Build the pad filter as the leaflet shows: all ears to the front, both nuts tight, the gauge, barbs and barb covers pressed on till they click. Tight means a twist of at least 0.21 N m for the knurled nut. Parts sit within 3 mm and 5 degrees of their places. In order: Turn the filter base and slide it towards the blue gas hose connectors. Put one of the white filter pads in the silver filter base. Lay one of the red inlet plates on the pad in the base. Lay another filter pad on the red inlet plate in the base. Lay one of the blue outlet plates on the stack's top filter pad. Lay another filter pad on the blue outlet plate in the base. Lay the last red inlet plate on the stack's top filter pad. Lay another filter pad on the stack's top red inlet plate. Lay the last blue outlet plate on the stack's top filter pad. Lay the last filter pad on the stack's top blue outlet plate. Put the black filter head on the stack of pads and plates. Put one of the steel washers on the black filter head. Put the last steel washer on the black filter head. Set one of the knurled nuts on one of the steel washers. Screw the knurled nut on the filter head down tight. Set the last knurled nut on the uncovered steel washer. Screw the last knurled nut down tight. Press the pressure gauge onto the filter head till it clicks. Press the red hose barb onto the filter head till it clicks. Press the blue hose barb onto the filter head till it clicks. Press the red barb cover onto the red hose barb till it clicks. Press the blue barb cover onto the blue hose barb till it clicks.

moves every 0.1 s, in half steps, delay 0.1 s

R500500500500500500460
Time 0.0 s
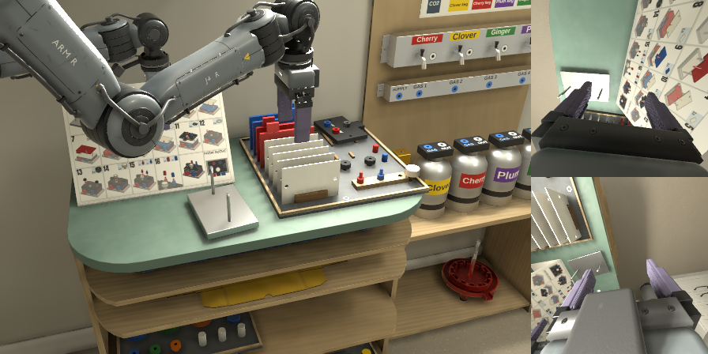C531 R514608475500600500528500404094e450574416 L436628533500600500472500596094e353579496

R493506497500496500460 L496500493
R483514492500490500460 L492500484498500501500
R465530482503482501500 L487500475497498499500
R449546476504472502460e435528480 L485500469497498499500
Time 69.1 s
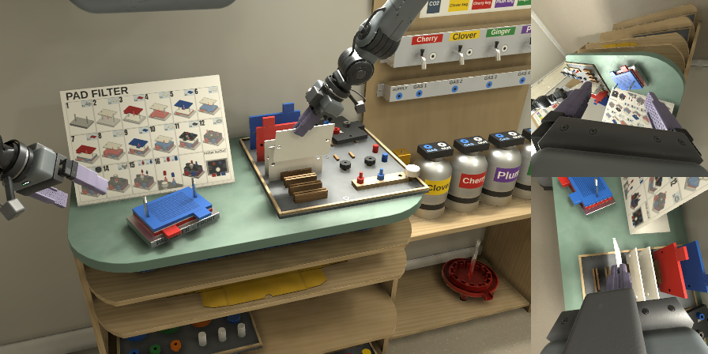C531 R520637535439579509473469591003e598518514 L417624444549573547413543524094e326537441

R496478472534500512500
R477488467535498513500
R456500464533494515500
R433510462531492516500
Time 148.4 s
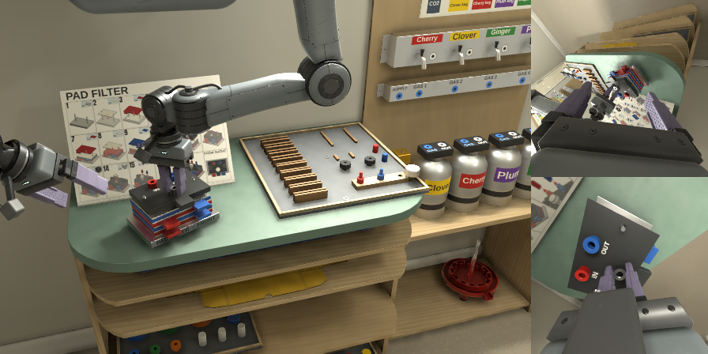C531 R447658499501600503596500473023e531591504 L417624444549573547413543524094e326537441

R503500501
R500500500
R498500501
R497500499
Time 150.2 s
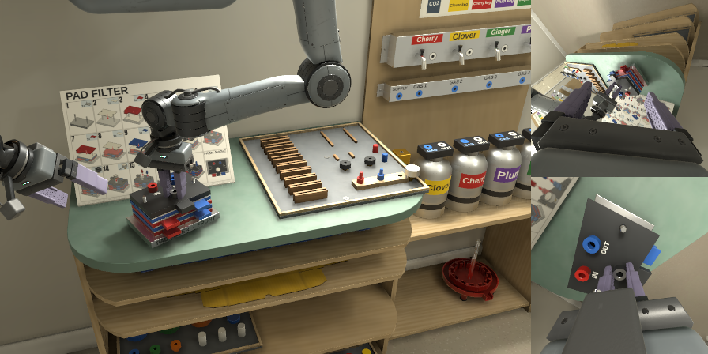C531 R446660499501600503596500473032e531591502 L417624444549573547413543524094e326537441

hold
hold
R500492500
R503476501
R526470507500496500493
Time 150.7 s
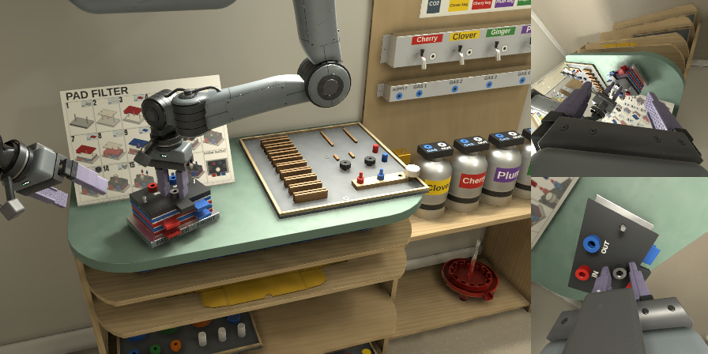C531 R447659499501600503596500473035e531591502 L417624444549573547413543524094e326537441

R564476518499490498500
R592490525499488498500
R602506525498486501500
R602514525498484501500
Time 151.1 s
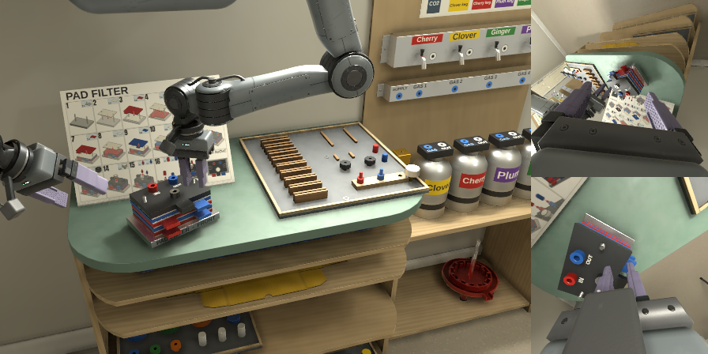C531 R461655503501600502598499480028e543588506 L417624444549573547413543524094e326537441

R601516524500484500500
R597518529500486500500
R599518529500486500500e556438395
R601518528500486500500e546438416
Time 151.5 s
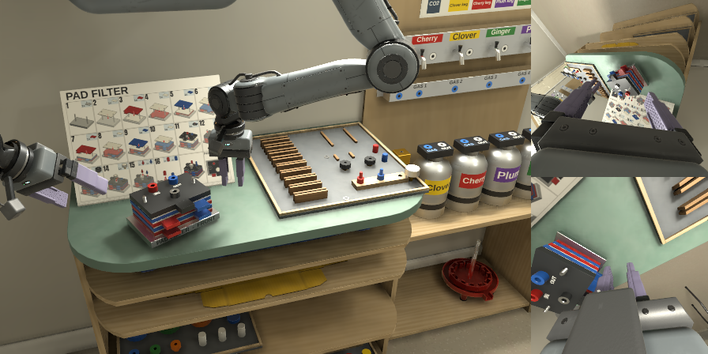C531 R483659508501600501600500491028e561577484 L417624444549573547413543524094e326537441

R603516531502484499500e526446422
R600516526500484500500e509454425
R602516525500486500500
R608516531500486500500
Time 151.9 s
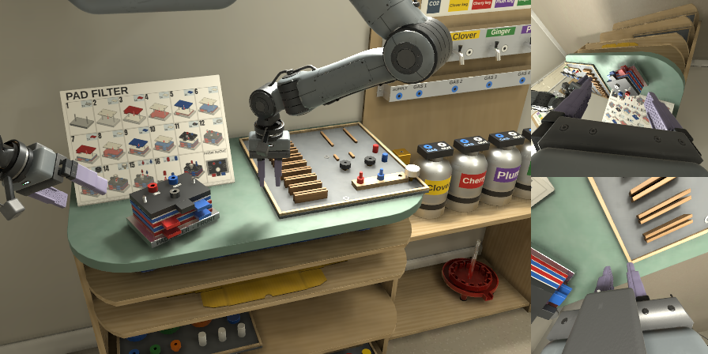C531 R505662514500600501600500503028e567565466 L417624444549573547413543524094e326537441

R608516528500484500500
R605518528499484498500
R604522529499486498500
R599526529498488501500
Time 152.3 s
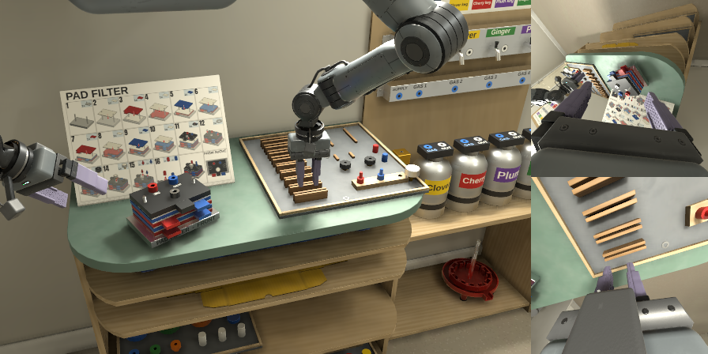C531 R529666520500600501599500515028e572559463 L417624444549573547413543524094e326537441

R597532526498488501500e531486537
R586534523500490500500
R563526517499494498500
R537518510499496498500
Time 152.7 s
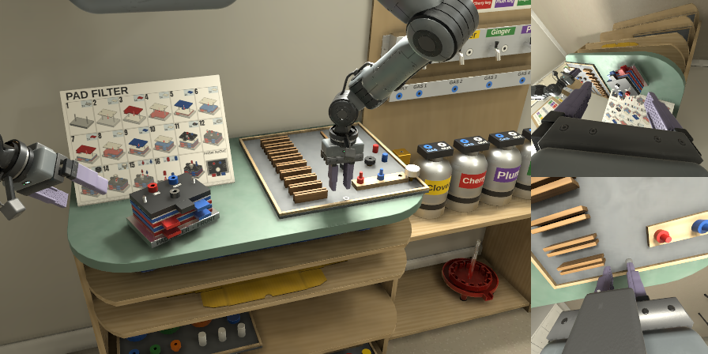C531 R549673525500600500597500523028e578556470 L417624444549573547413543524094e326537441

R515508505
R504502500
hold
R500500500
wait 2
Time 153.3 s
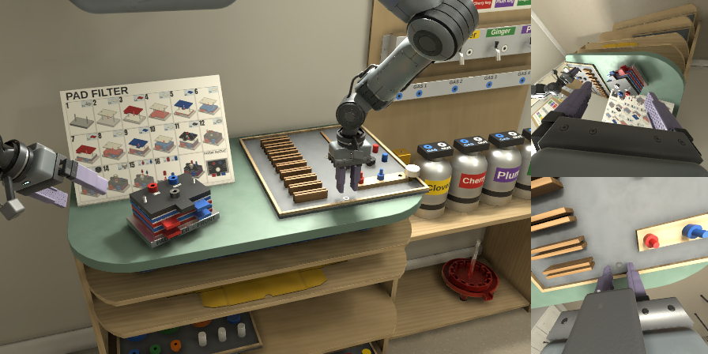C531 R552674526500600500597500524028e579556472 L417624444549573547413543524094e326537441

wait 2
R500512500
R498524501
R497528499
R499524498
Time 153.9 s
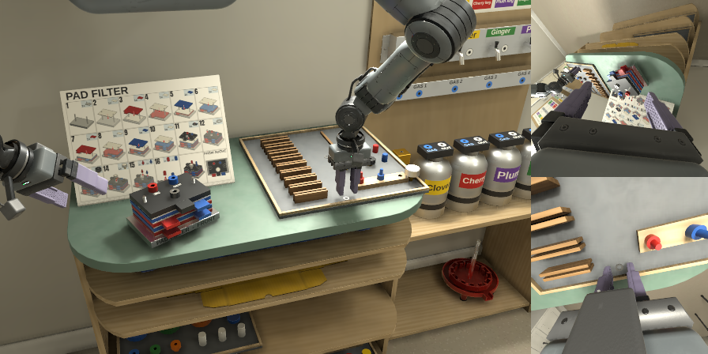C531 R552677526500600500597500524028e577558472 L417624444549573547413543524094e326537441

R500516500
R501510502
R500504500
hold
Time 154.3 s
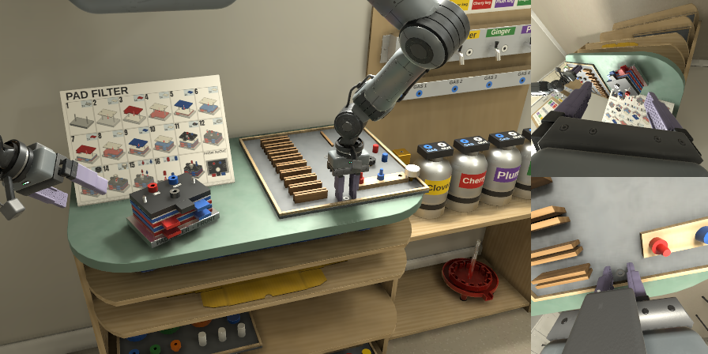C531 R552681526500600500597500524028e576560473 L417624444549573547413543524094e326537441

hold
R500502500500500500497
hold
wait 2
R500502500500500500497
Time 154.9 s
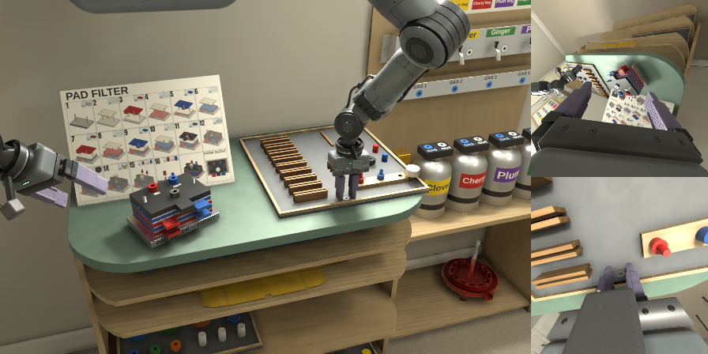C531 R552681526500600500597500524024e576560473 L417624444549573547413543524094e326537441

hold
R500502500500500500497
hold
R499502498500500500497
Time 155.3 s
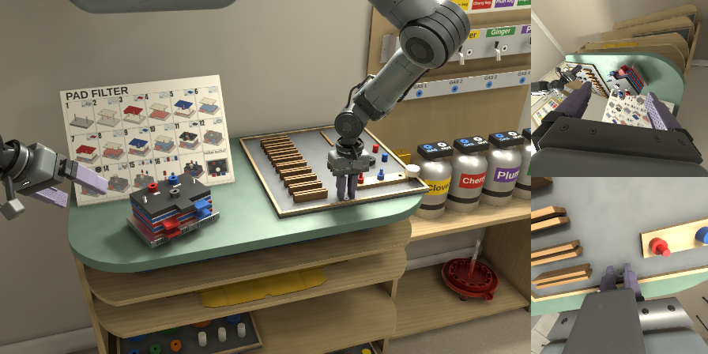C531 R552681526500600500597500524018e576560473 L417625444549573547413543524094e326537441

hold
R500504500500500500497
R500502500
hold
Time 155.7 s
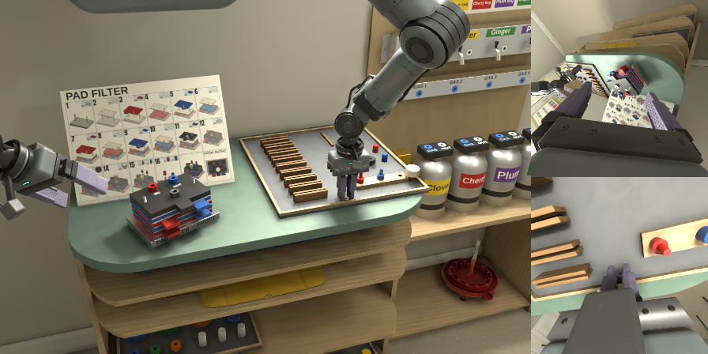C531 R552681526500600500597500524014e576560473 L417624444549573547413543524094e326537441

R500502500500500500496
R500502500500500500509
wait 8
R500504500
hold
hold
R499490498
R494474499
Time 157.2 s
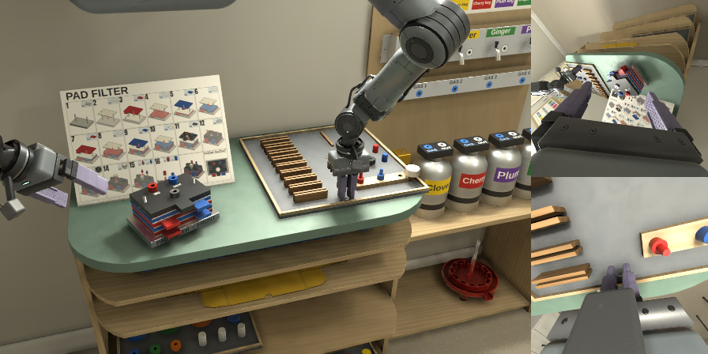C531 R552681526500600500597500524015e576560473 L417625444549573547413543524094e326537441

R469462496
R437458495500498500500
R415464490500496500500
R405472489500496500500
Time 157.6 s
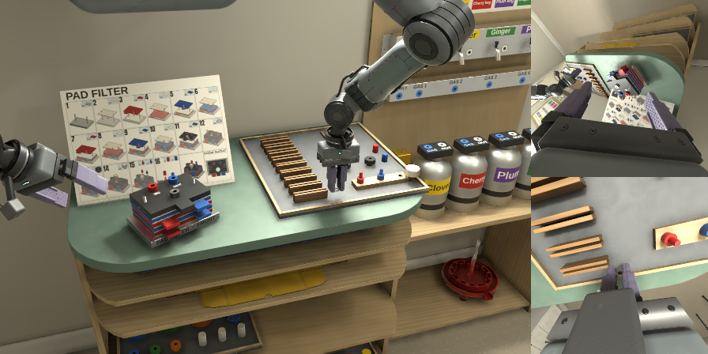C531 R543673525500600500597500525015e577558470 L417624444549573547413543524094e326537441

R403476489500496500500
R403476489500496500500
R403476489500496500500
R403476489500496500500
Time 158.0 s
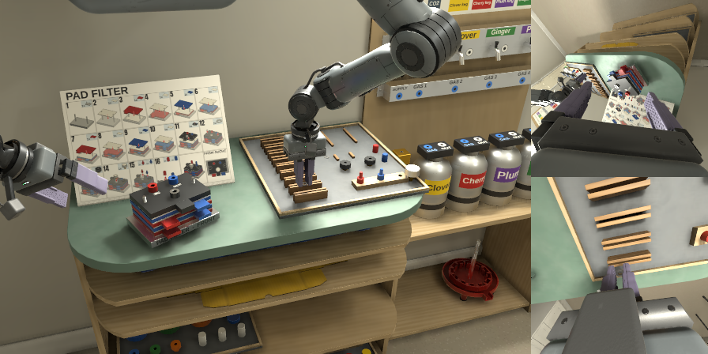C531 R521667522500600500596500528015e571563468 L417624444549573547413543524094e326537441

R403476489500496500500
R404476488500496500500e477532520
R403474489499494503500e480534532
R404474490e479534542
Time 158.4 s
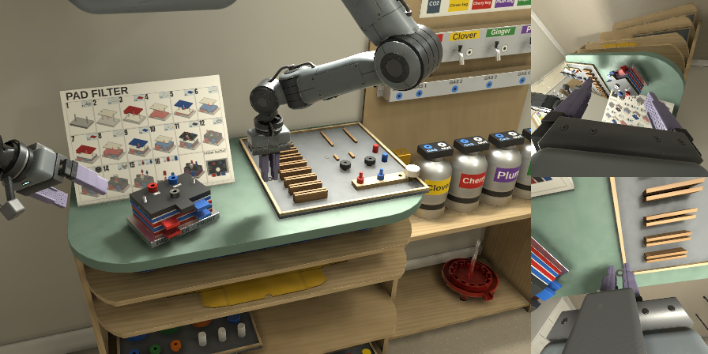C531 R500662520500600500595500531015e565569469 L417625444549573547413543524094e326537441

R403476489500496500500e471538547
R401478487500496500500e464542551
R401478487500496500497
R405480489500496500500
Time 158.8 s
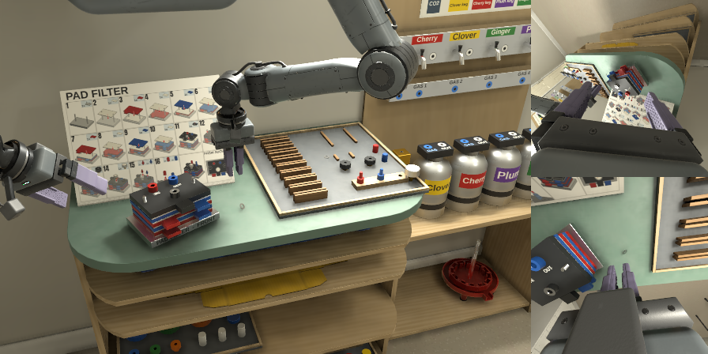C531 R478656518500600500594500534014e559578480 L417624444549573547413543524094e326537441

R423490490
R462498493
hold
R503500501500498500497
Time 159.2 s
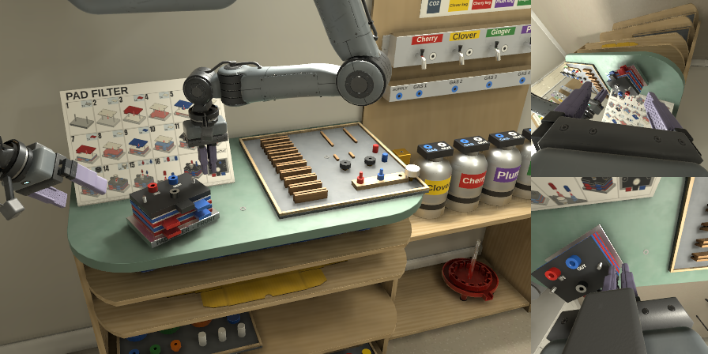C531 R465654516500600500593500536011e550585489 L417624444549573547413543524094e326537441

hold
R500500500500500500522
R509508499
R520522501
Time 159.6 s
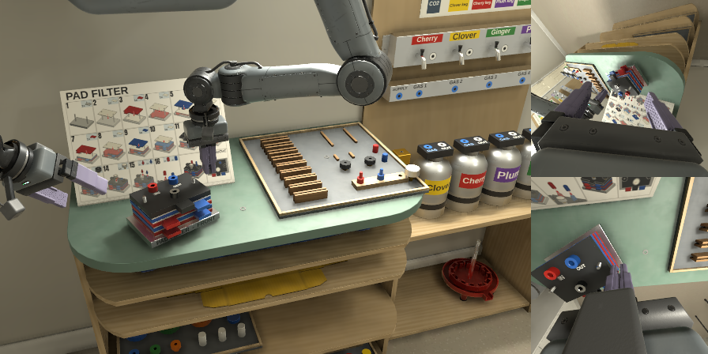C531 R465654516500600500593500536005e550585488 L417624444549573547413543524094e326537441

R535542503
R553562504
R565572506
R567572505
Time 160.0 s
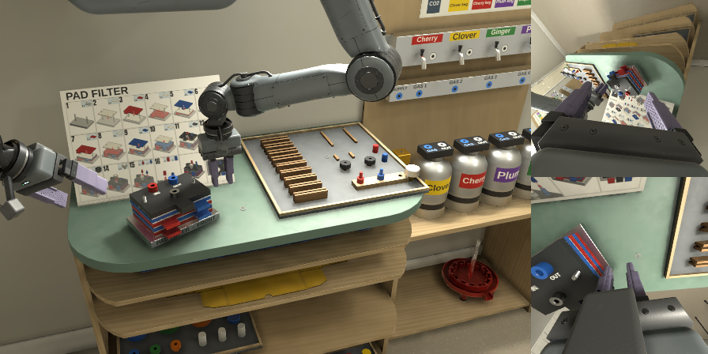C531 R475665517500600500593500536027e554582488 L417624444549573547413543524094e326537441

R553558504
R537540505
R518522503
hold
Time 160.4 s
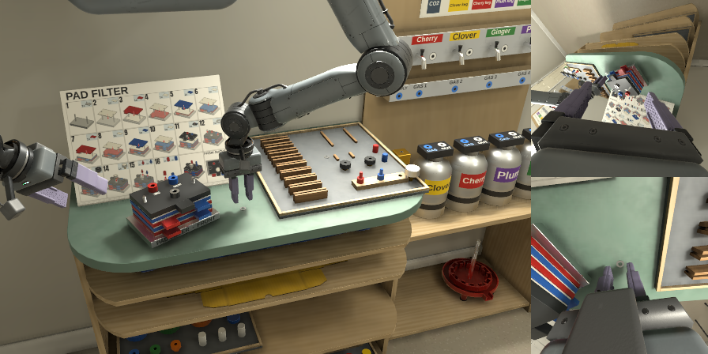C531 R485677518500600500593500536027e559580489 L417624444549573547413543524094e326537441

R500500500
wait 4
R500498500
hold
hold
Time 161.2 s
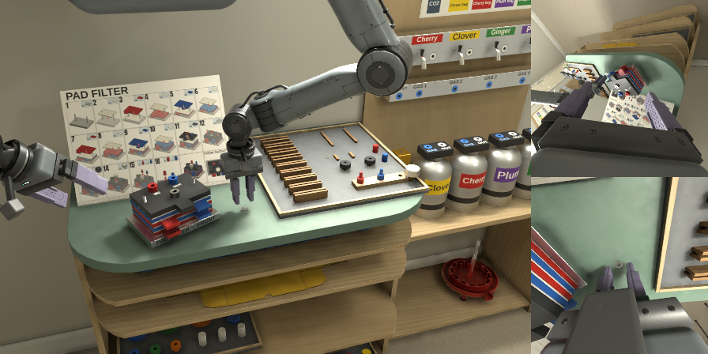C531 R485677518500600500593500536027e560579489 L417624444549573547413543524094e326537441

hold
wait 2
R499512498
R499524498
R497526499
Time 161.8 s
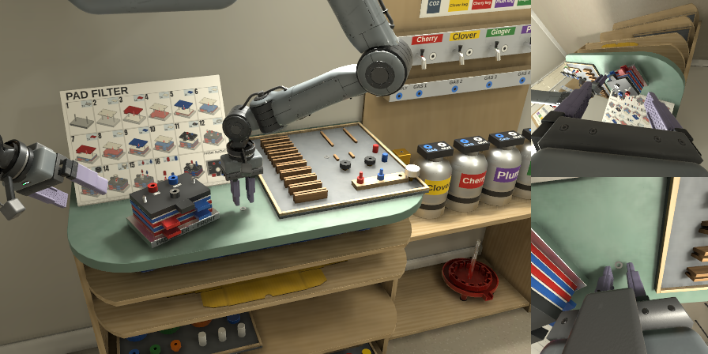C531 R485678517500600500593500536027e559580489 L417624444549573547413543524094e326537441

R498524501
R499518498
R499510498
hold
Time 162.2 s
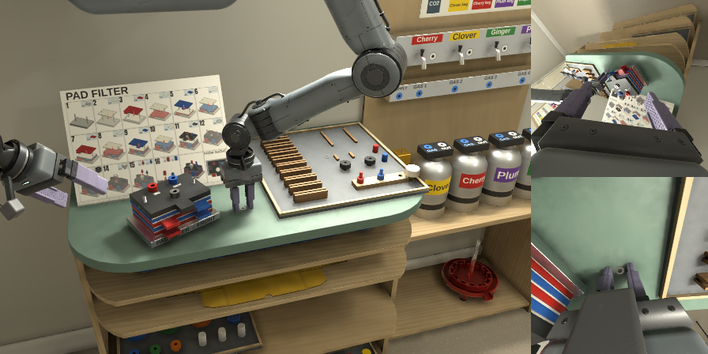C531 R485683517500600500593500536027e557581490 L417624444549573547413543524094e326537441

R501502502
hold
hold
R500502500500500500497
R500502500500500500496
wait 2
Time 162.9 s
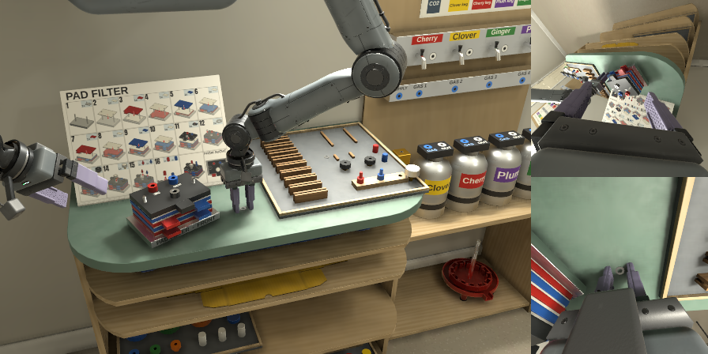C531 R485683517500600500593500536024e557581490 L417625444549573547413543524094e326537441

R501502502500500500497
hold
R500502500500500500497
hold
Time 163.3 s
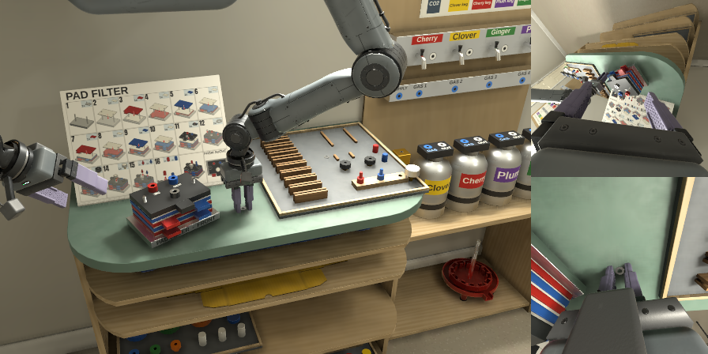C531 R485683517500600500593500536017e557581490 L417624444549573547413543524094e326537441

R500502500500500500497
hold
hold
hold
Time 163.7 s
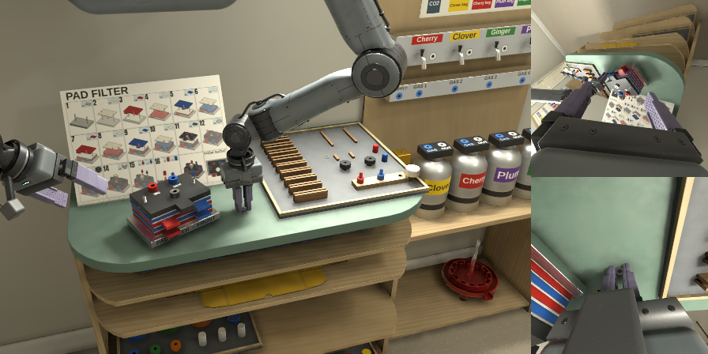C531 R485683517500600500593500536015e557581490 L417624444549573547413543524094e326537441

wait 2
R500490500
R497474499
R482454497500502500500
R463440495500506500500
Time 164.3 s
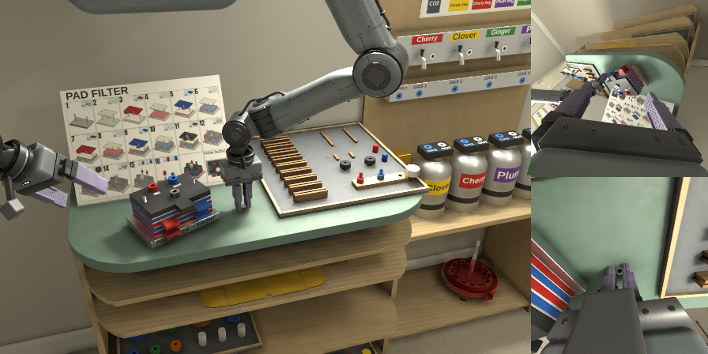C531 R485681517500600500593500536015e558581489 L417624444549573547413543524094e326537441

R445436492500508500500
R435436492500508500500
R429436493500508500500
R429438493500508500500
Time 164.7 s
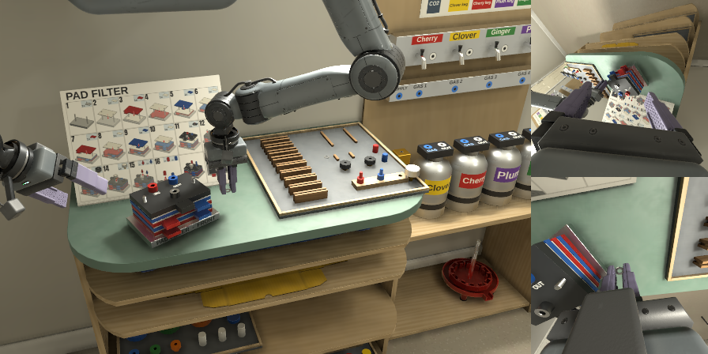C531 R474667516500600500595500531015e555582488 L417624444549573547413543524094e326537441

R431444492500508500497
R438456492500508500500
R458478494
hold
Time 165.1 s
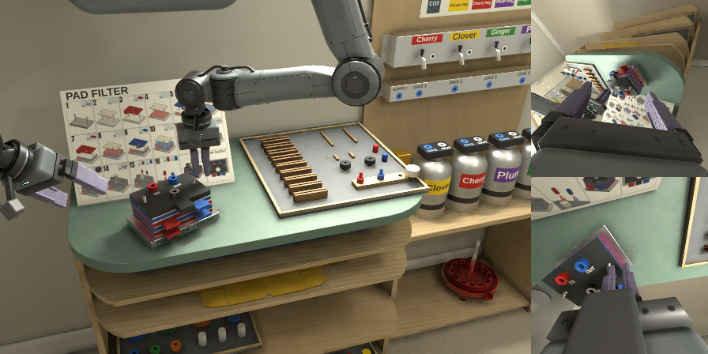C531 R459655514500600500597500525014e546587492 L417624444549573547413543524094e326537441

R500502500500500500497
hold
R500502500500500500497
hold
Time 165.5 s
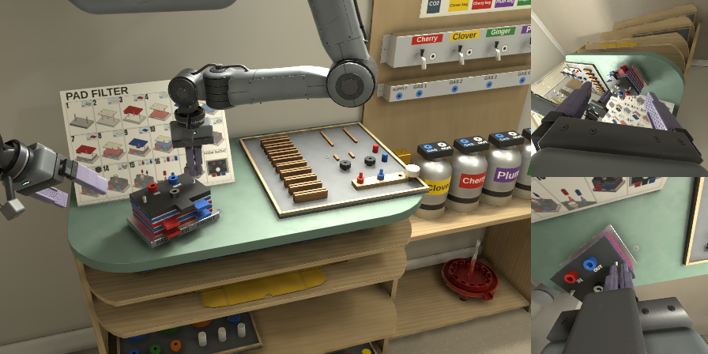C531 R457654514500600500597500525007e545587493 L417624444549573547413543524094e326537441

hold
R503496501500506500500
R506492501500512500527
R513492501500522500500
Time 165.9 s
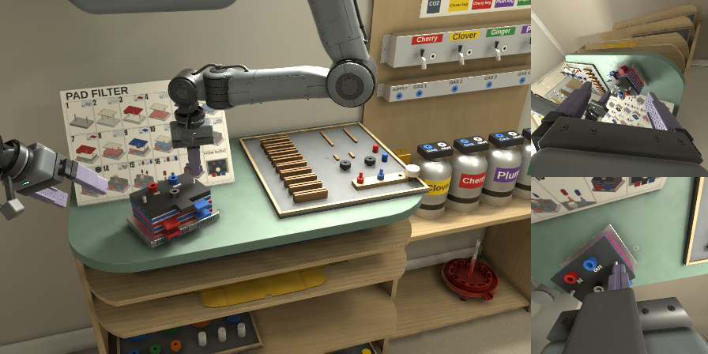C531 R457654514500600500597500523000e545587493 L417624444549573547413543524094e326537441

R519494504500530500500
R527498504500534500500
R529504505500534500500
R529510505500536500500
